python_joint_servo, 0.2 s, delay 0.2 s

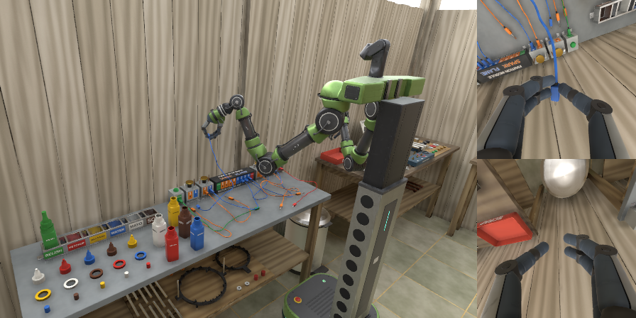R joints 25 12 131 -36 -104 -115, 483 -460 270, 43 -11 -90, 19 98 -3, 23, tips 0 -21 146, 12 19 147, -12 19 147. L joints 29 38 115 -21 -99 -148, 581 530 412, 37 12 -92, 32 91 25, 5, tips 0 10 143, 12 -10 146, -12 -13 146. Torso joints 698. Base. Camera -673 1376 902, 71 -60 -38, -63 -78 5
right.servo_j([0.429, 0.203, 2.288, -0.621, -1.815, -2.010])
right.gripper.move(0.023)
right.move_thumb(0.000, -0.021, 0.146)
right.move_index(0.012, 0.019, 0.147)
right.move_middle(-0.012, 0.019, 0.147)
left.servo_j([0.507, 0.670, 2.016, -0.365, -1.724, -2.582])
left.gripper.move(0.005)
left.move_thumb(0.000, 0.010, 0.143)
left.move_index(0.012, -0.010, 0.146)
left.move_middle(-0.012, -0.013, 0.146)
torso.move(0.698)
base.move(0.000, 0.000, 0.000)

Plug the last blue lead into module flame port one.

right.move_index(0.012, 0.020, 0.147)
left.servo_j([0.517, 0.805, 2.157, -0.301, -1.734, -2.614])
left.gripper.move(0.000)
left.move_thumb(0.000, -0.013, 0.130)
left.move_index(0.012, 0.009, 0.136)
left.move_middle(-0.012, 0.007, 0.136)
